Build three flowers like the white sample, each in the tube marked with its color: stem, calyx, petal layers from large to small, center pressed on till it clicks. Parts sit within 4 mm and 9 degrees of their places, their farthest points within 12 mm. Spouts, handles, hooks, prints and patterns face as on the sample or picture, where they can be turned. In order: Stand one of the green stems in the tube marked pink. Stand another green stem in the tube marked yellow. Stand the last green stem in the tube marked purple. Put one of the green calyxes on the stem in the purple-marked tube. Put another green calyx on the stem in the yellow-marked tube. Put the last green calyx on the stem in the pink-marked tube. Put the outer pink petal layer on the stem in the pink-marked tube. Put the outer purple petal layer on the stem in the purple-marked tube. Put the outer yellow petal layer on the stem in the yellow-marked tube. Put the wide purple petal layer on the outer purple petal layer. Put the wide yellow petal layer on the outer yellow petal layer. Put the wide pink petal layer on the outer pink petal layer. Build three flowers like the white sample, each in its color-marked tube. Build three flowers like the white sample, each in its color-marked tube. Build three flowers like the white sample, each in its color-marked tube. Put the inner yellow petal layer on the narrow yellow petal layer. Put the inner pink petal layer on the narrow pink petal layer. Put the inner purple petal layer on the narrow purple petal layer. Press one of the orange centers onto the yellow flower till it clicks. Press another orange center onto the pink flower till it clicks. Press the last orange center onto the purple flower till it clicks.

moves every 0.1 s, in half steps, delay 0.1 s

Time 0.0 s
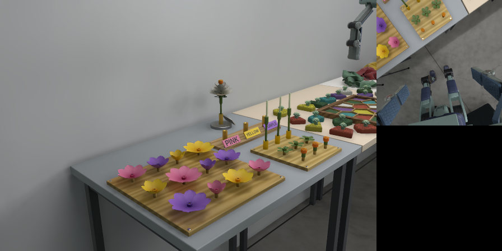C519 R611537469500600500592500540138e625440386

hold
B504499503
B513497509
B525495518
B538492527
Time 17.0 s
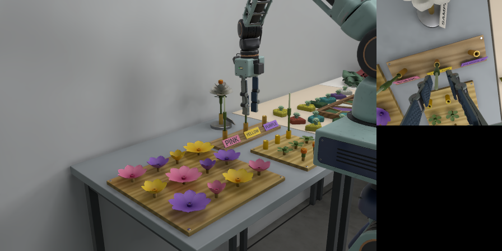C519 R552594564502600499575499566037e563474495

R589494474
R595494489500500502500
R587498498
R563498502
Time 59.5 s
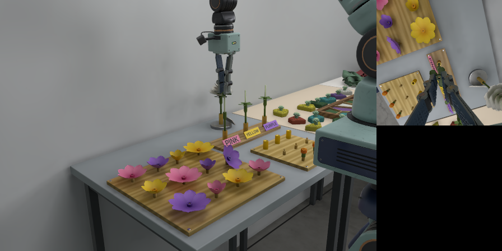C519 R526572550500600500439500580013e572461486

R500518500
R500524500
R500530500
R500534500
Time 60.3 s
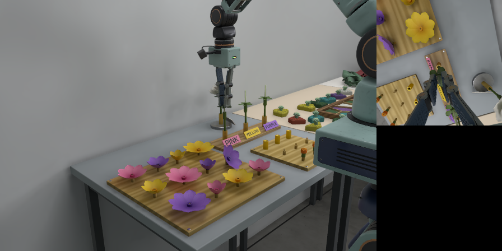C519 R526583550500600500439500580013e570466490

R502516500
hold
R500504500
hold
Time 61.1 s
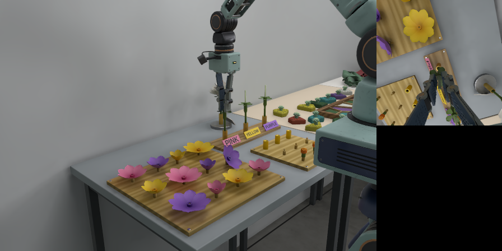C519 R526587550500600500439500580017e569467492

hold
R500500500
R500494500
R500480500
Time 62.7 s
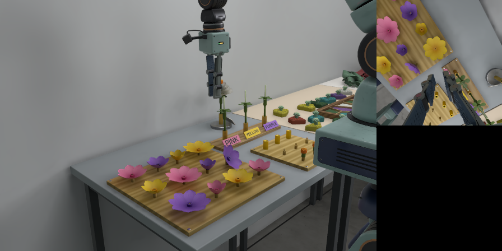C519 R515570527500600500464500593022e570455474

R466572432500520502500e459512483
R466570430500520502500
R468566428500520500500
R465564424500520500500
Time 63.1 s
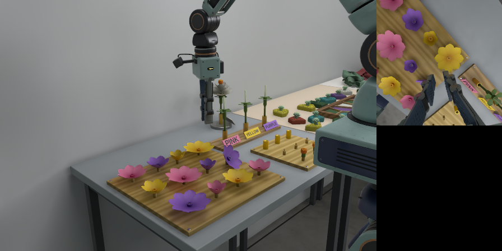C519 R507588509500600500481500598022e559459470

R463558424500520502500
R463554418500520500500
R458548415500520500500
R458538415500518502500
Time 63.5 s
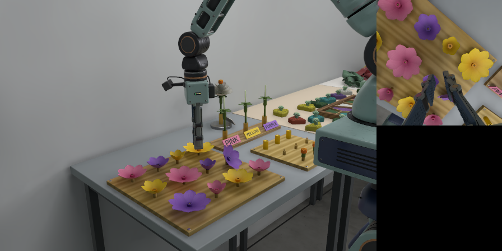C519 R500599493500600501494499600022e551462465

R460528417500516502500
R466518426498512500500
R474510445
R484502470
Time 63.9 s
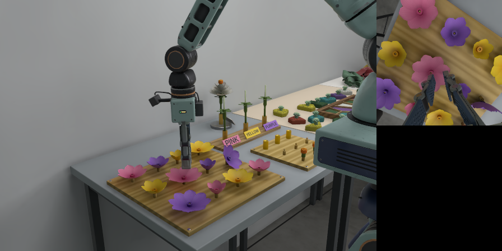C519 R491605475500600500505500600022e542466455

R492498487
hold
hold
R500500502
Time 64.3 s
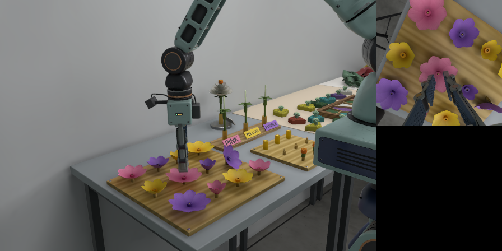C519 R490605473500600500505500600022e542466454

hold
R500502500
R499508496
R499516494
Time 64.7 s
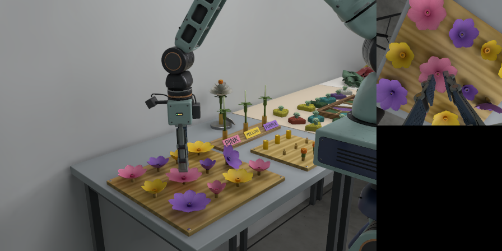C519 R490606473500600500505500600022e541467455

R501526496
R502530498
R500524500
R500516500
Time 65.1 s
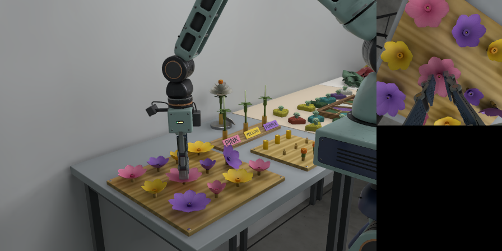C519 R490611473500600500505500600022e539470455

hold
hold
R500510500502500500490
hold
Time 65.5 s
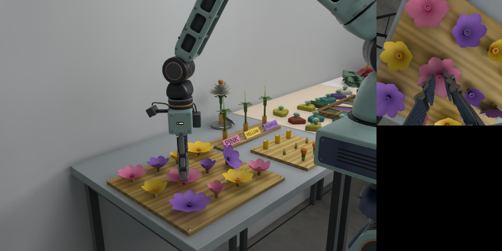C519 R490611473500600500505500600021e539470455

hold
R500510502500500500496
hold
hold
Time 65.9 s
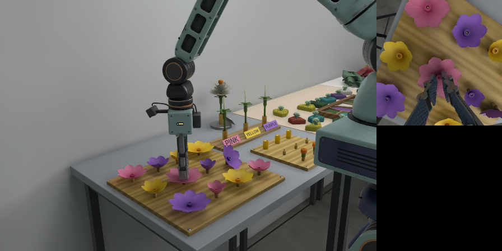C519 R490611472499600500505500600014e538470455

R500506502
R500502502
R500490502
R500470500
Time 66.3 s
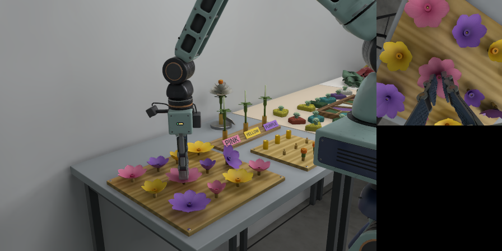C519 R490611473500600500505500600014e539470455

R506452513500498500500
R516444532500494500500
R514464528
hold
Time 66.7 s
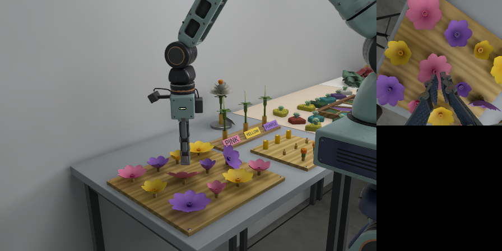C519 R492601477499600501502499600009e544464455

R500502498500500498500
R500502500500500498505
R500500500
hold
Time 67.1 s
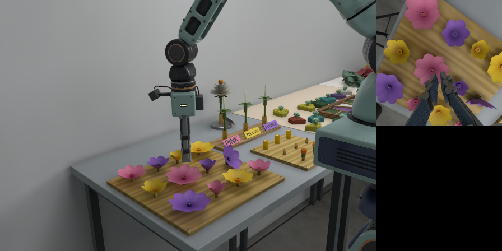C519 R493601477500600500502500600014e545463456

R500500500500500500497
hold
hold
hold
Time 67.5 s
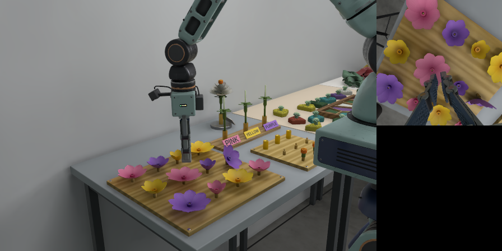C519 R493601477500600500502500600011e545463456

hold
hold
hold
hold
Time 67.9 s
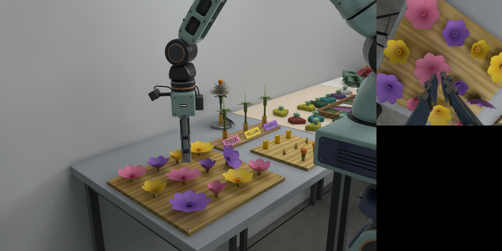C519 R493601477500600500502500600011e545463456

hold
hold
hold
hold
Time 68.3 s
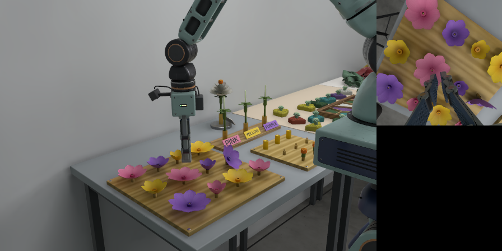C519 R493601477500600500502500600011e545463456

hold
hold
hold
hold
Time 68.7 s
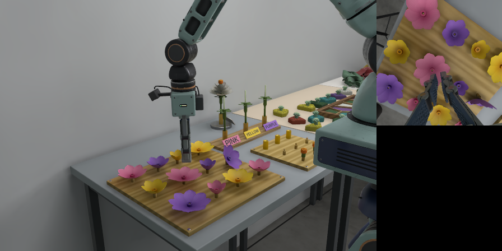C519 R493601477500600500502500600011e545463456

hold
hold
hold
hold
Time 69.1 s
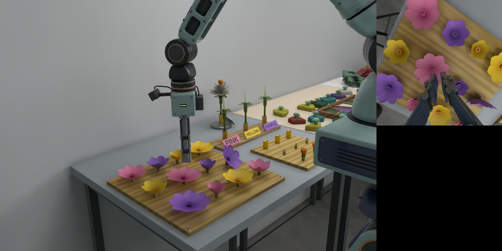C519 R493601477500600500502500600011e545463456

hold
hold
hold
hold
